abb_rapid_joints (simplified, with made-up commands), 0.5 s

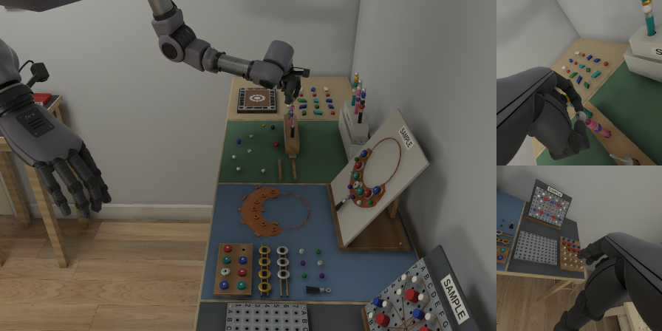R joints -17 71 133 38 -62 46, 430 -399 373, 0 0 -100, 100 0 0, 96, tips 15 -12 123, 26 105 124, 5 106 125, -16 106 122, -40 102 103. L joints 4 14 82 -25 -92 99, 396 488 141, 0 4 -100, 18 -98 -4, 4, tips 15 -32 108, 22 -57 110, 5 -44 68, -12 -42 60, -27 -39 54. Torso joints 783. Base. Camera 942 -742 777, -42 72 -55, 87 49 -1
T_ROB_R: MoveAbsJ [-17.4,70.7,132.7,38.5,-62.2,46.3], v10, fine, tool0;
T_ROB_R: g_MoveTo 96.0;
T_ROB_R: Set_thumb [15.0,-12.0,123.1];
T_ROB_R: Set_index [25.9,105.4,124.4];
T_ROB_R: Set_middle [5.0,106.3,125.3];
T_ROB_R: Set_ring [-16.1,106.2,121.7];
T_ROB_R: Set_little [-39.7,102.0,103.2];
T_ROB_L: MoveAbsJ [4.1,14.2,81.6,-24.7,-91.8,99.1], v10, fine, tool0;
T_ROB_L: g_MoveTo 3.7;
T_ROB_L: Set_thumb [15.0,-31.8,108.0];
T_ROB_L: Set_index [21.8,-57.5,109.8];
T_ROB_L: Set_middle [5.0,-43.7,67.8];
T_ROB_L: Set_ring [-11.6,-41.7,60.1];
T_ROB_L: Set_little [-27.5,-39.1,54.4];
Set_torso [783.2];
Set_base [0.0,0.0,0.0];

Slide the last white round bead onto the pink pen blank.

T_ROB_L: MoveAbsJ [4.3,13.6,78.6,-25.3,-89.2,100.4], v40, fine, tool0;
T_ROB_L: g_MoveTo 0.3;
T_ROB_L: Set_thumb [16.1,-34.5,107.0];
T_ROB_L: Set_index [21.8,-53.7,107.6];
T_ROB_L: Set_middle [5.0,-43.7,67.9];
T_ROB_L: Set_ring [-11.5,-41.5,59.3];
T_ROB_L: Set_little [-27.1,-38.4,54.1];
